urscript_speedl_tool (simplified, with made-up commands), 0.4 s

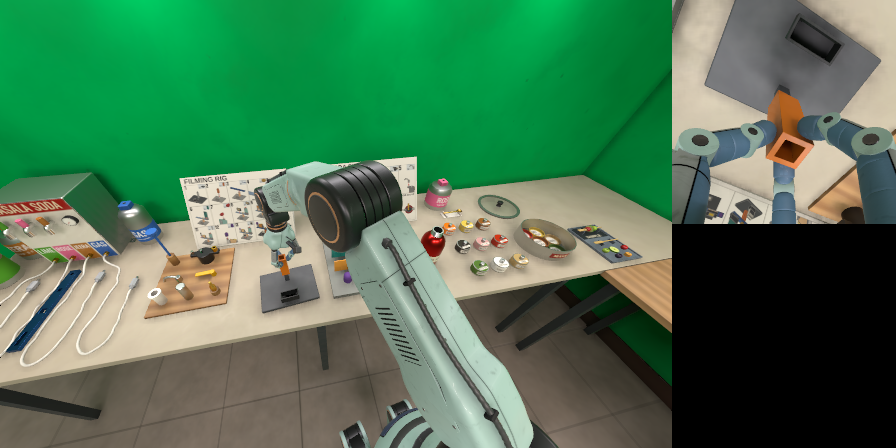R -179 605 473, -5 100 -2, -96 -5 -28, 22, tips 0 -15 145, 18 10 146, -18 11 145. Base. Head -20 43. Camera 1524, 0 69 73, 100 0 0

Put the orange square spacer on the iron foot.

speedl(in_tool([-0.001, -0.008, 0.094, -0.01, 0.01, 0.00]), a=5)
rq_move(242)
set_thumb([0.000, -0.003, 0.002])
set_index([0.000, 0.000, 0.000])
set_middle([0.000, 0.000, 0.000])
set_base([0.000, 0.000, 0.000])
set_head([0.00, 0.00])
